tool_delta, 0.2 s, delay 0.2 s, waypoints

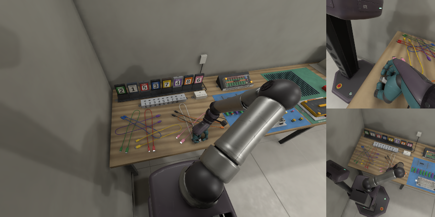R 230 769 330, 13 91 -40, -95 0 -31, 12, tips 17 28 106, 18 66 107, 6 44 75, -10 40 66, -21 39 60. Base. Camera 766, 0 79 61, 100 0 0

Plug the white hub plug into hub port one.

R476501488500500500500t501500500i500500500m500500500r500500500l500500501 B499500500
